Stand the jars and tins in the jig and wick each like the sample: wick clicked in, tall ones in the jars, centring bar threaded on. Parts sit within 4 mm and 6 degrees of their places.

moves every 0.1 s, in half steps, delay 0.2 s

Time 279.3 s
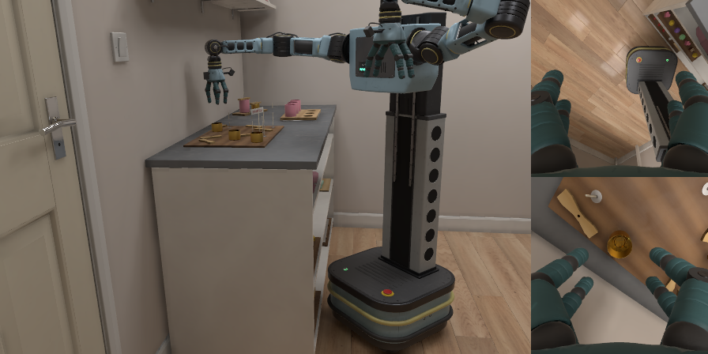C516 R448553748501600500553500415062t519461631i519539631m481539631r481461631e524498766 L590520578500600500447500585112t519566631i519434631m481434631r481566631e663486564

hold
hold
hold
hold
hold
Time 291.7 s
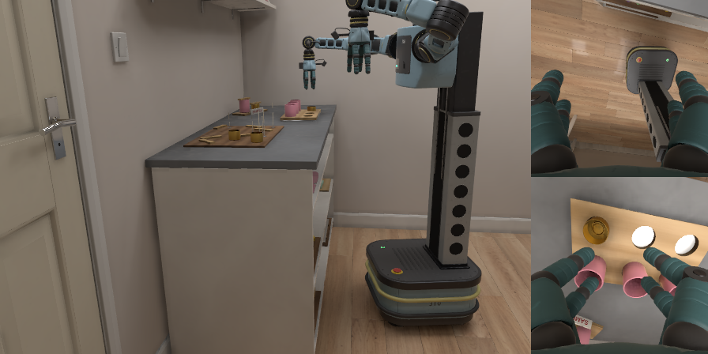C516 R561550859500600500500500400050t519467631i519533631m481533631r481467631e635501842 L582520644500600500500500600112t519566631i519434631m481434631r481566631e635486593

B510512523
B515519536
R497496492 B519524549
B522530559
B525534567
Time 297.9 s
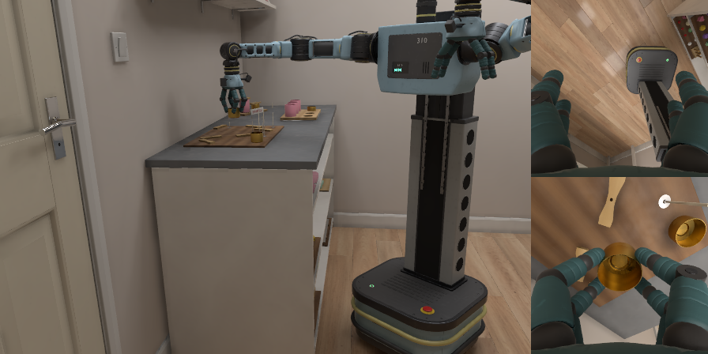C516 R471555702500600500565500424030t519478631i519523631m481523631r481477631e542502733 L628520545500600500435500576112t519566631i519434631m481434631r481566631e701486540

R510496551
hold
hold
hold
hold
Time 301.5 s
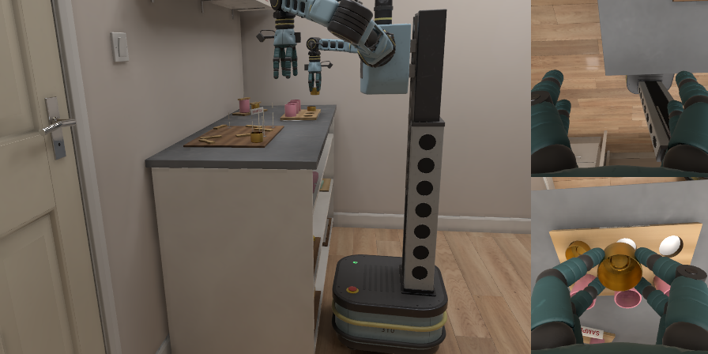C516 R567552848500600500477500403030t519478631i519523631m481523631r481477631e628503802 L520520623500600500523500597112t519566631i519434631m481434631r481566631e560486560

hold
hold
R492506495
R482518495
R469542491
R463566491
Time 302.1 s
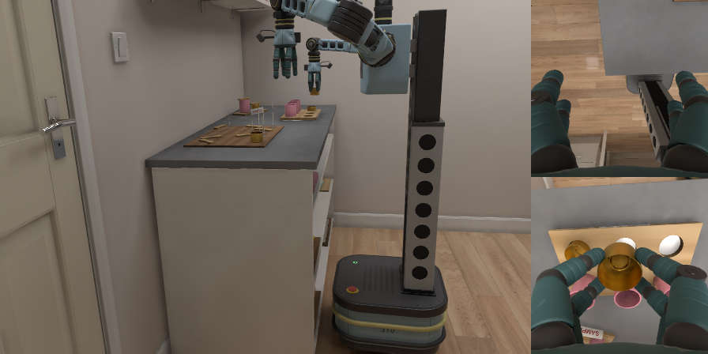C516 R566553848500600500477500403030t519478631i519523631m481523631r481477631e628503802 L520520622500600500523500597112t519566631i519434631m481434631r481566631e560486560

R469586491
R481594492
R494582496
R500560498
R502534498
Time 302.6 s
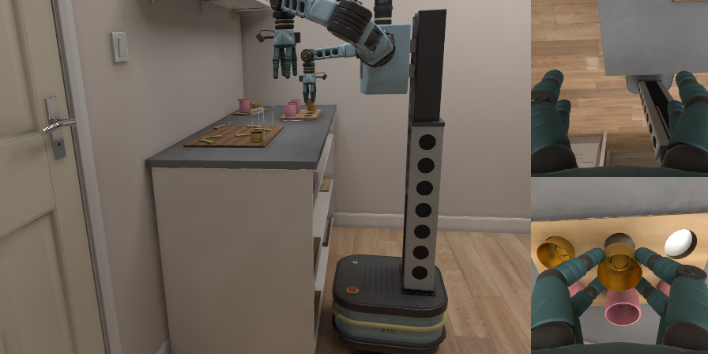C516 R560566847501600500477500403030t519478631i519523631m481523631r481477631e622504802 L520520623500600500523500597112t519566631i519434631m481434631r481566631e560486560

hold
hold
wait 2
R502506498
R502514498
R502520498
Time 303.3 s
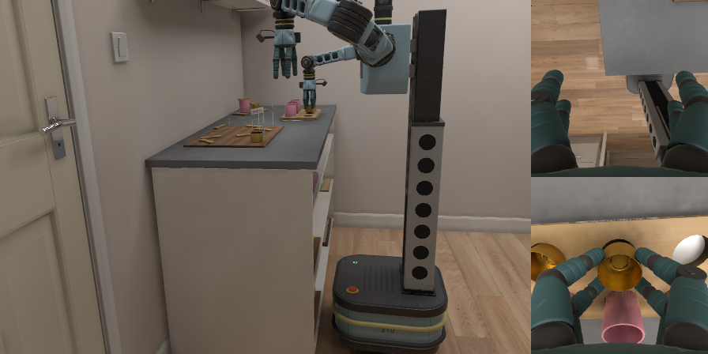C516 R560574846500600500477500403030t519478631i519523631m481523631r481477631e621505803 L520520622500600500523500597112t519566631i519434631m481434631r481566631e560486560

R502520498
R502518500
R502516498
hold
hold
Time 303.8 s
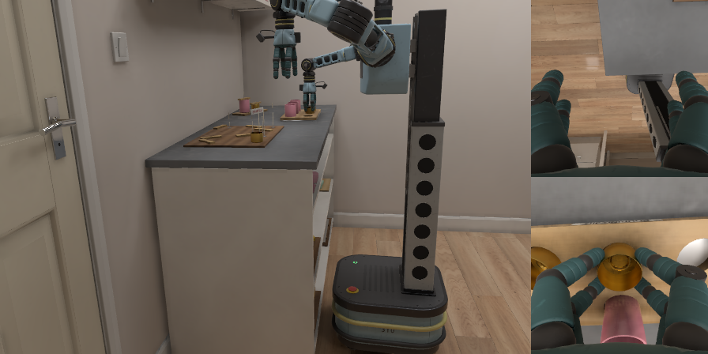C516 R560578846500600500477500403030t519478631i519523631m481523631r481477631e620506803 L520520623500600500523500597112t519566631i519434631m481434631r481566631e560486560

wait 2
Rt500502500i500496499m500496499r500505499
Rt500501500i500501500m500499500r500501500
Rt500498500i500502500m500502500r500498500
Rt500496500i500504500m500504500r500496500
Rt500490500i500509500m500510500r500490500
Rt500490500i500509500r500490500
Rt500494500i500505500m500506500r500494500
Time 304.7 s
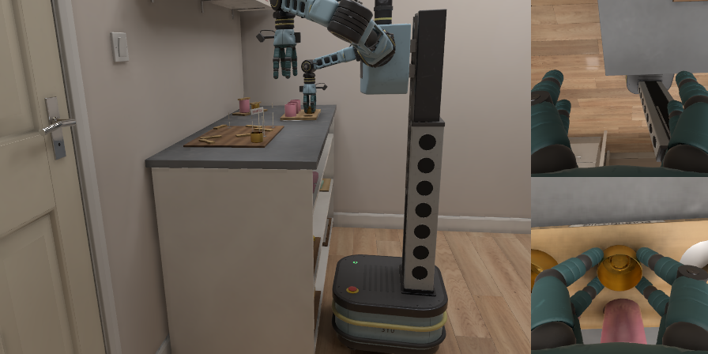C516 R560579846500600500477500403034t519475631i519526631m481525631r481475631e620506803 L520520622500600500523500597112t519566631i519434631m481434631r481566631e560486560

Ri500502500
R500492500
R500480500
R500458498
R502430498
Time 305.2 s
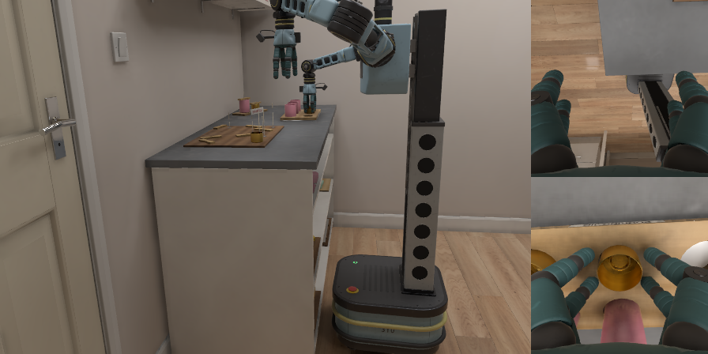C516 R560579846500600500477500403050t519467631i519533631m481533631r481467632e620506803 L520520623500600500523500597112t519566631i519434631m481434631r481566631e560486560

R502402498
R500382496500498500500
R496382494500492500500
R493400491500484500500
R489428489500474498500
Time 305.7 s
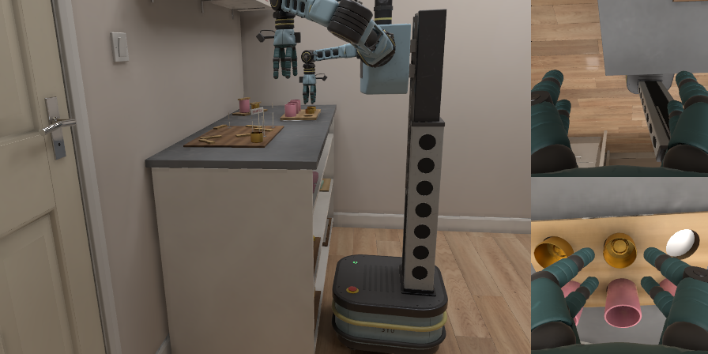C516 R560567847500600500477500403050t519467631i519533631m481533631r481467632e623504802 L520520623500600500523500597112t519566631i519434631m481434631r481566631e560486560

R483456485500466498500
R483478485500466498500
R485490485500472500500
R491496489500480500500
hold
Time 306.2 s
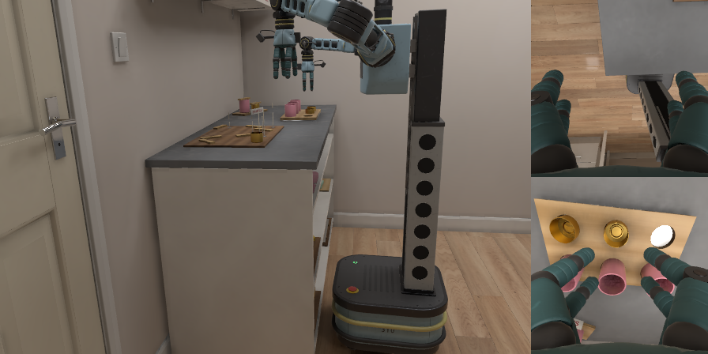C516 R558551845500600500491500400050t519467631i519533631m481533631r481467632e621502803 L520520622500600500523500597112t519566631i519434631m481434631r481566631e560486560

hold
hold
hold
B499502503
B497506510
B494513521
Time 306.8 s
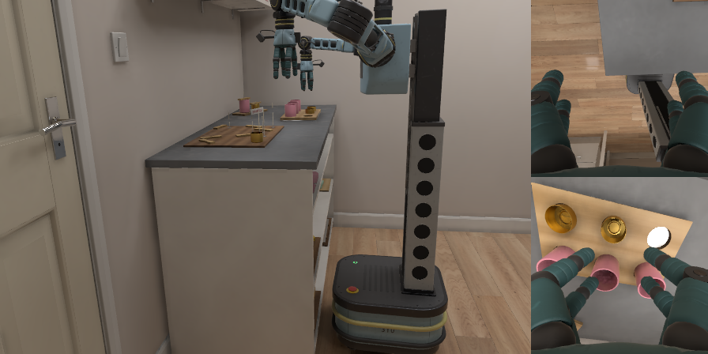C516 R556550843500600500503500400050t519467631i519533631m481533631r481467632e620502803 L520520623500600500523500597112t519566631i519434631m481434631r481566631e560486560

R501494492500500500500 B491521533
B488528545
B484534555
R502496496 B481538563
B479542570
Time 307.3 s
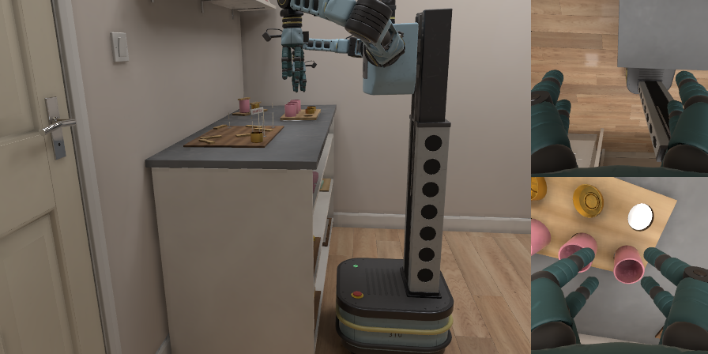C516 R542551828500600500512500401050t519467631i519533631m481533631r481467632e611502793 L526520605500600500515500599112t519566631i519434631m481434631r481566631e572487547

B477546575
B476549579
B475550582
B475549583
B475549581
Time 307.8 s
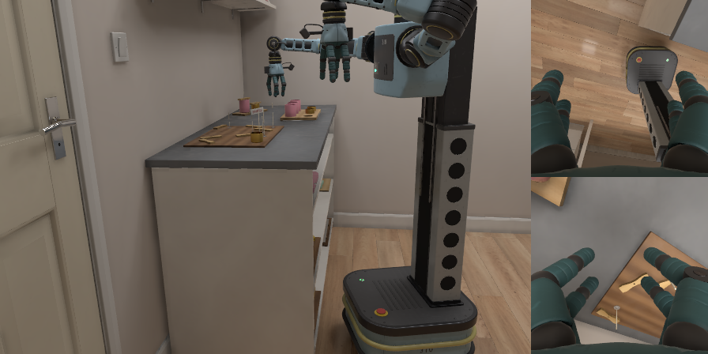C516 R513551780501600500536500407050t519467631i519533631m481533631r481467632e587502763 L553520560500600500489500599112t519566631i519434631m481434631r481566631e612486514

B476547578
B478544573
B480540566
B483536558
B486530549
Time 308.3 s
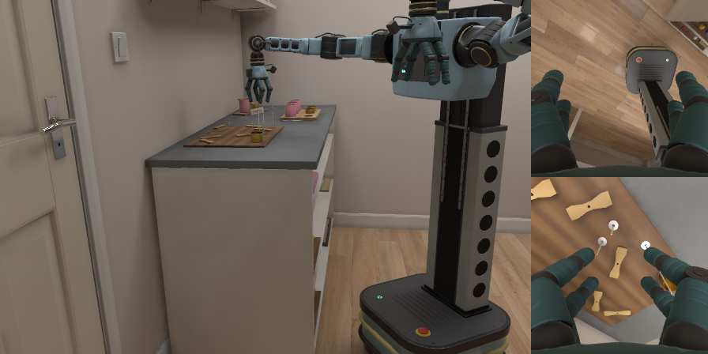C516 R496550723500600500559500419050t519467631i519533631m481533631r481467632e571502723 L592520521500600500464500593112t519566631i519434631m481434631r481566631e665486492

B489523539
B492517527
B496510515
hold
hold
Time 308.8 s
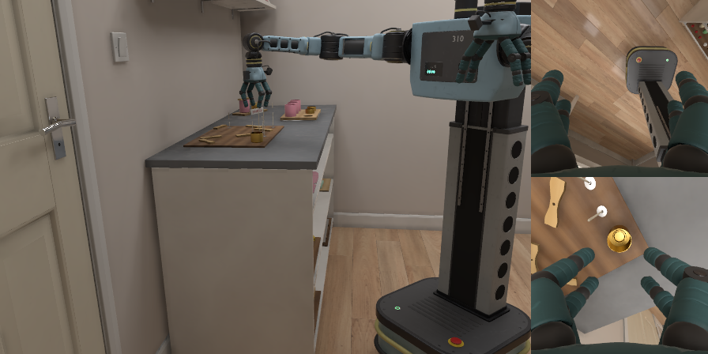C516 R494550682500600501573500431050t519467631i519533631m481533631r481467632e567502698 L625520501500600500447500585112t519566631i519434631m481434631r481566631e698486486

hold
hold
hold
hold
hold
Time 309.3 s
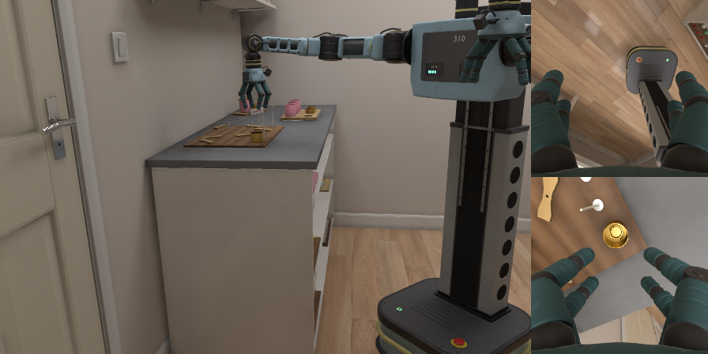C516 R493551679500600500574500433050t519467631i519533631m481533631r481467632e567502697 L627520500500600500446500584112t519566631i519434631m481434631r481566631e700486485

hold
R501502510
R502504520
R502518522
R503536516
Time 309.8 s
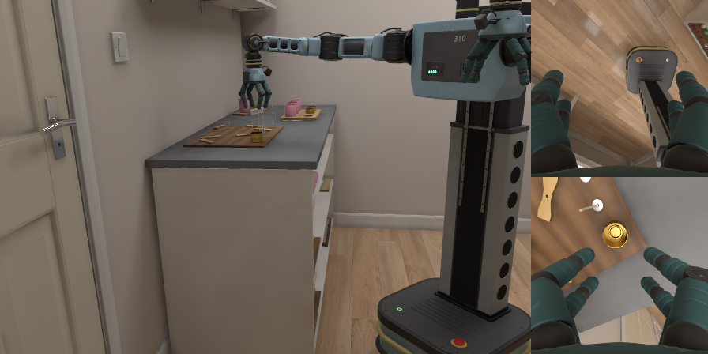C516 R493550679500600500574500433050t519467631i519533631m481533631r481467632e567502697 L628520500500600500446500584112t519566631i519434631m481434631r481566631e700486485

R501566508
R502592502
R502610500
R504612500
R504592500
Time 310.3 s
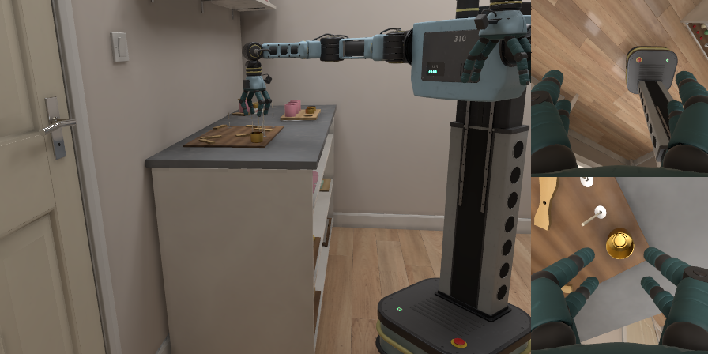C516 R493560682501600500574500433050t519467631i519533631m481533631r481467632e568504697 L628520500500600500446500584112t519566631i519434631m481434631r481566631e700486485

R504566502
R502536500
hold
hold
hold
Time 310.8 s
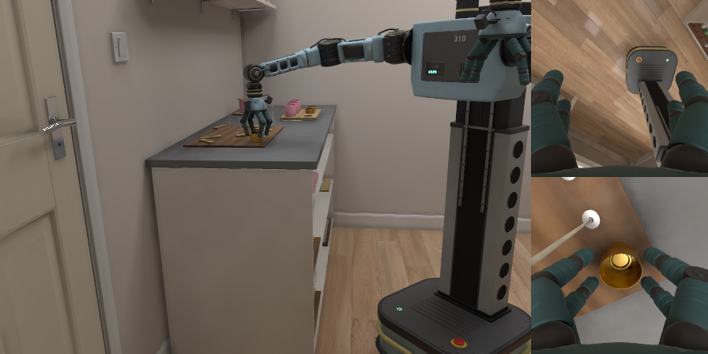C516 R493578682501600500574500433050t519467631i519533631m481533631r481467632e567507696 L628520500500600500446500584112t519566631i519434631m481434631r481566631e700486485

hold
Rt500505500i500495500m500495500r500505500
hold
Rt500505500i500495500m500495500r500506500
Rt500505500i500495500m500494500r500506500
Rt500505500i500495500m500494500r500506500
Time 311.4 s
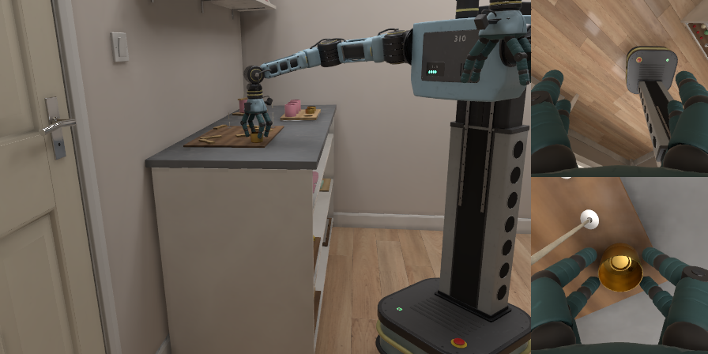C516 R493578682500600500574500433044t519470631i519530631m481530631r481470632e567507696 L628520500500600500446500584112t519566631i519434631m481434631r481566631e700486485

Rt500505500i500495500m500494500r500506500
Rt500505500i500495500m500494500r500506500
Rt500505500i500501500m500499499r500501499
Rt500502500i500497500m500496499r500505499
Rt500504498i500492498m500491497r500510497
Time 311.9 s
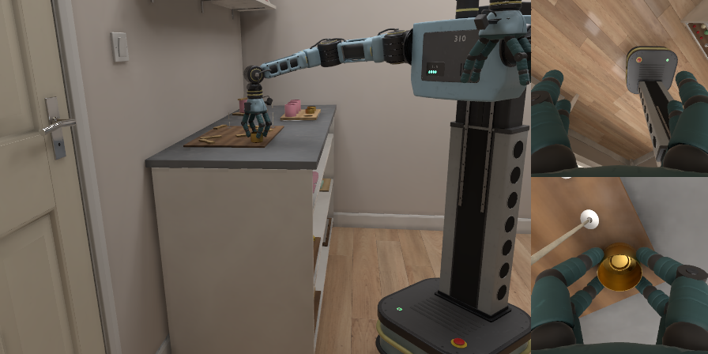C516 R493578682500600500574500433032t519476631i519525631m481524632r481476632e567507696 L628520500500600500446500584112t519566631i519434631m481434631r481566631e700486485

Ri500490497m500490497
R504490500t500503499i500493498m500492498r500507498
R504478500
R502458500
R502438500
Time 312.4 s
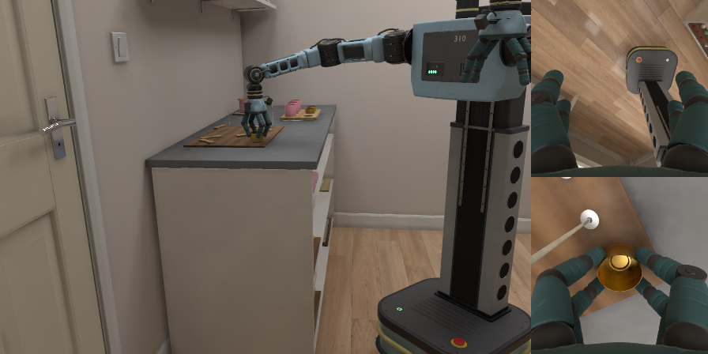C516 R493578682500600500574500433030t519478631i519524631m481523631r481477631e567507696 L628520500500600500446500584112t519566631i519434631m481434631r481566631e700486485

R502412500
R502390500
R504380498t500504499i500493499r500509498
R510382497i500492498m500491498r500510497
R525404492t500505499
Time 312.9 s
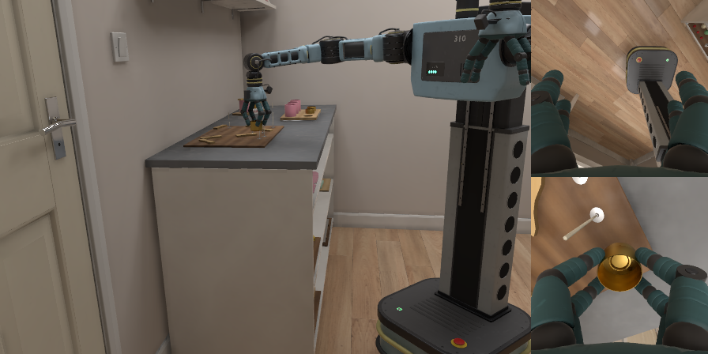C516 R493565682500600500574500433030t519478631i519524631m481523631r481476631e568505698 L628520500500600500446500584112t519566631i519434631m481434631r481566631e700486485

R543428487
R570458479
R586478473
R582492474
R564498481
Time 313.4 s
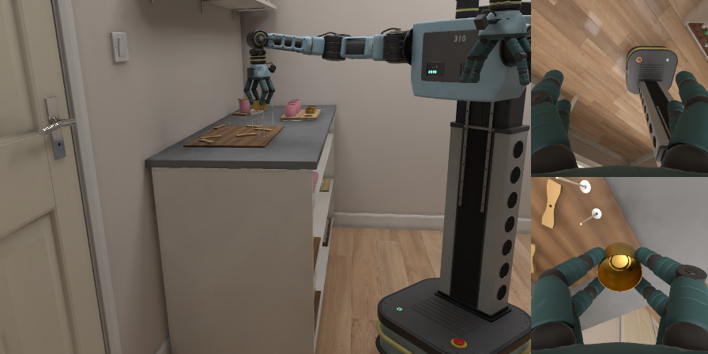C516 R497547681500600500574501433029t519478631i519524631m481523631r481477631e572502701 L628520500500600500446500584112t519566631i519434631m481434631r481566631e700486485

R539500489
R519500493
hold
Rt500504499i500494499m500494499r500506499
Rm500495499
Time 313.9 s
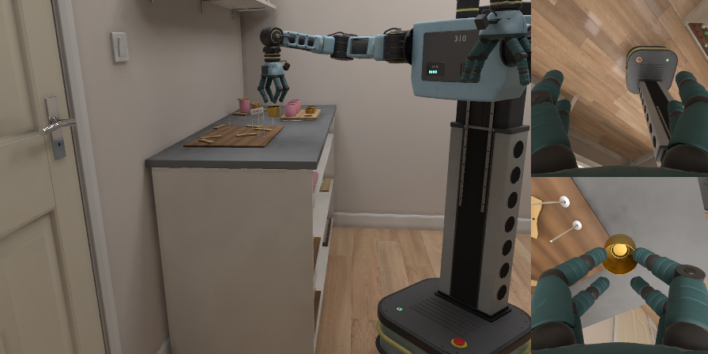C516 R510546677500600501574501433022t519481630i519519630m481518630r481483630e580503707 L628520500500600500446500584112t519566631i519434631m481434631r481566631e700486485

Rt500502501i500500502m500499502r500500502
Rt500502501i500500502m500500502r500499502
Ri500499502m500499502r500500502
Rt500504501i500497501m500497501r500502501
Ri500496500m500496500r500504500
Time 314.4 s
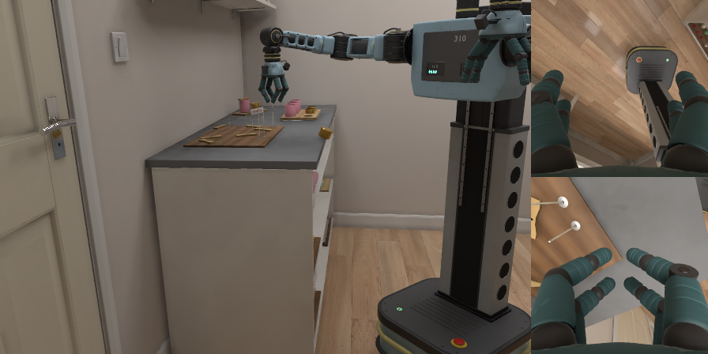C516 R510546677500600500574500433014t519485630i519515630m481513630r481487630e580503707 L628520500500600500446500584112t519566631i519434631m481434631r481566631e700486485

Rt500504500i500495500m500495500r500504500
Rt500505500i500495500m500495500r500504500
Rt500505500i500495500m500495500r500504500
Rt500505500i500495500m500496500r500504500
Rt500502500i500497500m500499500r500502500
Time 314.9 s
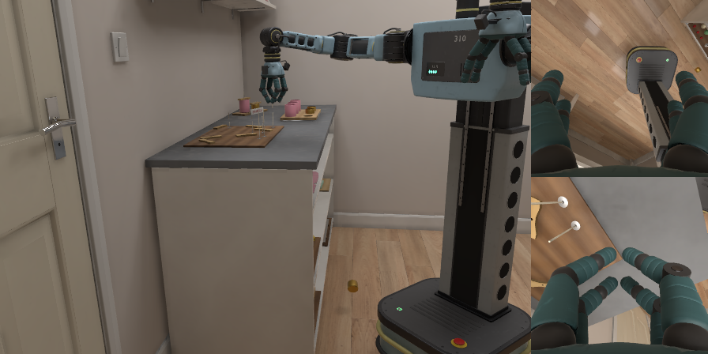C516 R510546677500600500574500433003t519490631i519510631m481508631r481491631e580503707 L628520500500600500446500584112t519566631i519434631m481434631r481566631e700486485

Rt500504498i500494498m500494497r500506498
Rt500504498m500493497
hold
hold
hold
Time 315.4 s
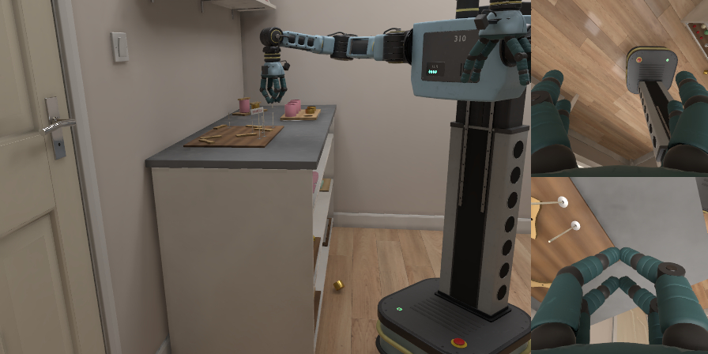C516 R510546677500600500574500433000t519494631i519507631m481506631r481493631e580503707 L628520500500600500446500584112t519566631i519434631m481434631r481566631e700486485

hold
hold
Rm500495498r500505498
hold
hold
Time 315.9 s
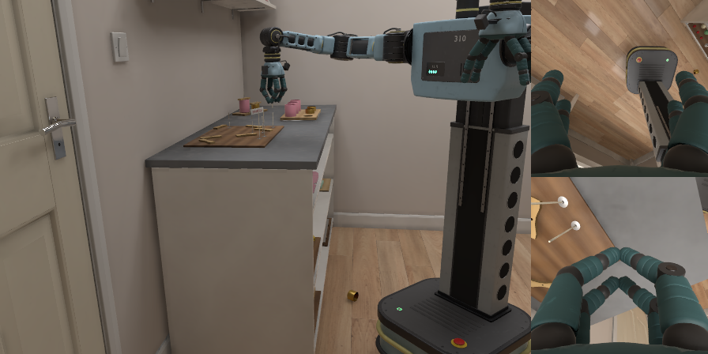C516 R510546677500600500574500433000t519494631i519507631m481505631r481493631e580503707 L628520500500600500446500584112t519566631i519434631m481434631r481566631e700486485

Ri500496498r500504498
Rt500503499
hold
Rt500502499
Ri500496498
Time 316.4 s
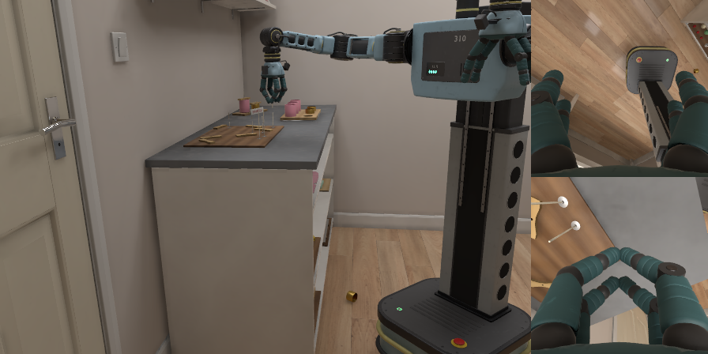C516 R510546677500600500574500433000t519494631i519507631m481505631r481493631e580503707 L628520500500600500446500584112t519566631i519434631m481434631r481566631e700486485

Rm500496498
R502498498r500504498
R507498487500502500500t500494500i500504500m500504500r500496500
R512498471500504500500t500478502i500521502m500522502r500479502
R521498437500510500500t500467501i500531501m500534501r500469501
R529498408500516500500t500474500i500531500m500532500r500470500
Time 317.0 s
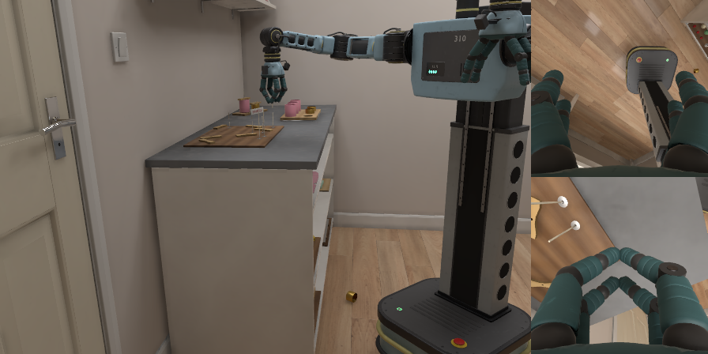C516 R510546676500600500574500432000t519493631i519507631m481506631r481492631e580503707 L628520500500600500446500584112t519566631i519434631m481434631r481566631e700486485

R537498383500520500500t500483498
R543500369500520500500
R545500363498522500500i500504499m500503499
R545498361498522500500t500499500i500500499r500499499
R545498361498522500500
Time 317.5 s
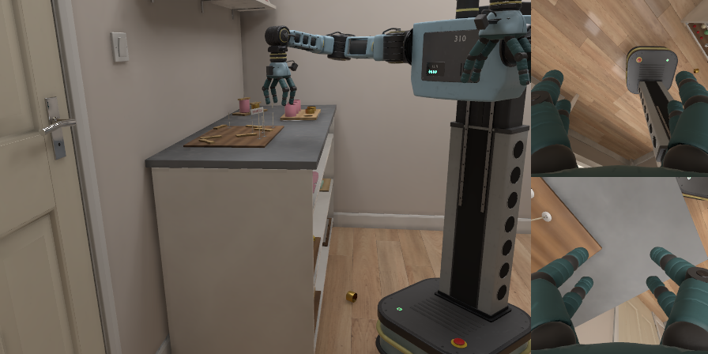C516 R516546658500600501566501425065t519459631i519541632m481541632r481460632e576502704 L628520500500600500446500584112t519566631i519434631m481434631r481566631e700486485

R545498361498522500500
R545500361498522500500
R545500361498522500500e436494425 Le498500500
R545500361498522500500
R545498363498522500500
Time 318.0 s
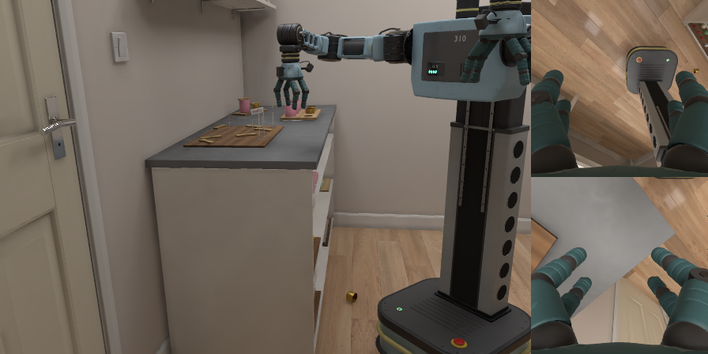C516 R525546630500600501554501416066t519458631i519541631m481541631r481459631e565503694 L628520500500600500446500584112t519566631i519434631m481434631r481566631e700486485

R543498365498522500500
R542498371498522500500
R535498394498518500500
R526498424498512500500
R515498457
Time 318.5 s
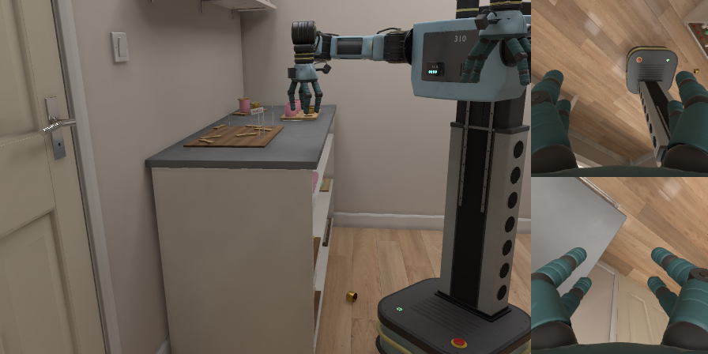C516 R533546605500600501541501409066t519458631i519541631m481541631r481459631e553502675 L628520500500600500446500584112t519566631i519434631m481434631r481566631e700486485

hold
hold
hold
hold
hold
